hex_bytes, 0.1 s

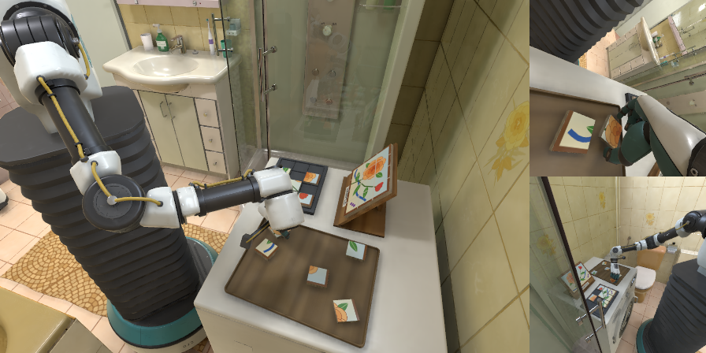R 15 650 527, 29 94 18, -52 0 85, 38, tips 15 10 124, 15 83 125, 7 43 74, -10 40 66, -21 39 60. Base. Camera 674, -2 66 75, 100 4 0

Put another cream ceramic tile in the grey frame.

8018058127F9803802998800800800800800800800800800800800800800800800800800800
